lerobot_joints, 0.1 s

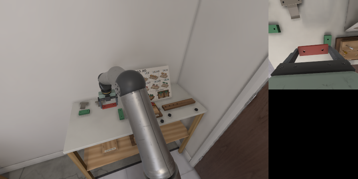R joints -9 38 4 82 -3 60 14, 622 121 109, 1 0 -100, -1 -100 0, 103. Torso joints 450. Base. Camera 15 123 677, 77 -25 -59, -31 -95 0
{"j1.pos": -9.2, "j2.pos": 37.7, "j3.pos": 4.0, "j4.pos": 82.1, "j5.pos": -2.9, "j6.pos": 60.0, "j7.pos": 14.3, "grip.pos": 94, "t1.pos": 450.0, "forward.pos": 0.0, "left.pos": 0.0, "turn_left.pos": 0.0}

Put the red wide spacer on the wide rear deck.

{"j1.pos": -4.8, "j2.pos": 35.8, "j3.pos": 3.6, "j4.pos": 85.4, "j5.pos": -2.6, "j6.pos": 58.7, "j7.pos": 9.7, "grip.pos": 84, "t1.pos": 450.0, "forward.pos": 0.0, "left.pos": 0.0, "turn_left.pos": 0.0}
